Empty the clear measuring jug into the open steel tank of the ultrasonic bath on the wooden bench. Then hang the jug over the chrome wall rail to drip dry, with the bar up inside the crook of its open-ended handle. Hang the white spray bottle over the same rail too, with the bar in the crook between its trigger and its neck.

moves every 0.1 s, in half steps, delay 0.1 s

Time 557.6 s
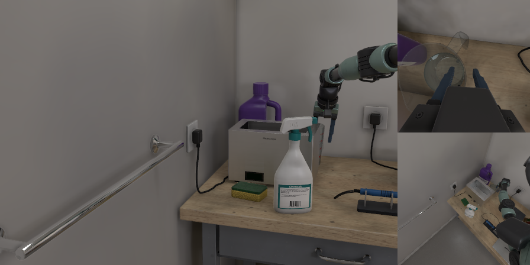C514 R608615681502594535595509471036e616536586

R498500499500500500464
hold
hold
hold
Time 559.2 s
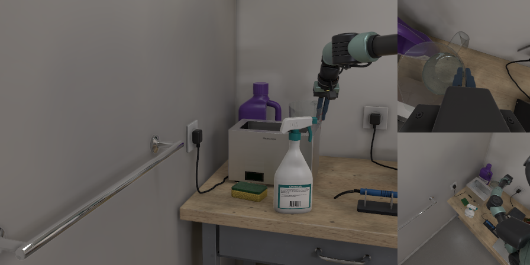C514 R604592679499587549600504494006e592525574

R486426495520472490500e463472470
R485432494520474490500e465474470
R486446489518476489500e468482466
R485468484514480491500e472494467
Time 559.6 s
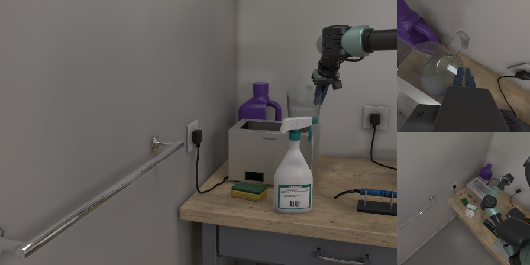C514 R601579677496580560599494514006e584520567

R489486482510484493500e479504472
R495496486505492496500e487502483
R499496494e497498498
R500496497502500504500e498498499
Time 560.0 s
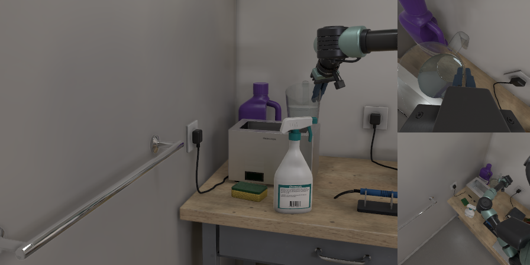C514 R599578675496578563597489521006e581521563

Re498496499
hold
hold
R500494500
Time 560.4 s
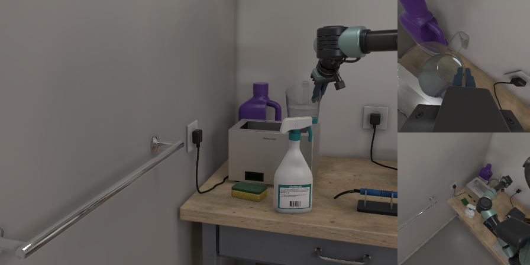C514 R599578675495577563597489521006e581521562

hold
R500494497506500502500
R498492493513500499500
R495490486518500496500
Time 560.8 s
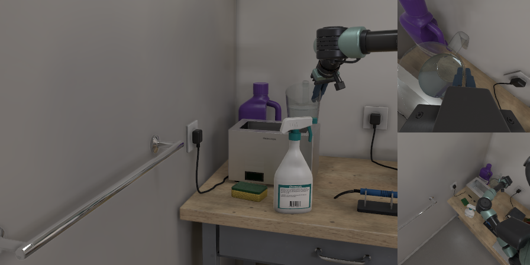C514 R599577674496574567597487520006e579522560

R496488485522500494500
R495488486525500493500
R498490489522500494500
R499490492518500496500
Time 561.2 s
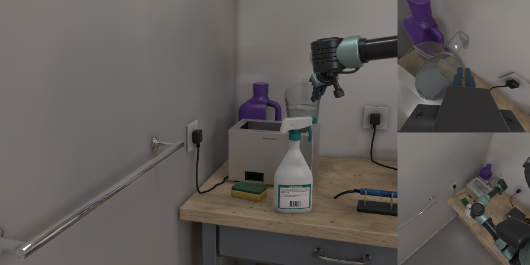C514 R598576672500562578596478518006e575529551

R499492492515500496500
R498494493513500499500
R499494494510500500500
R501494496508500499500
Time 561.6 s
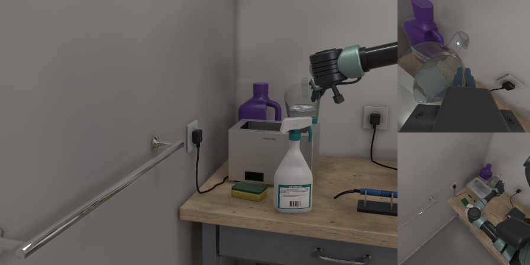C514 R598575671501555583595474516006e574535546

R499496494508500499500
R498496496510500500500
R496496495507500500500
R499496494507500500500
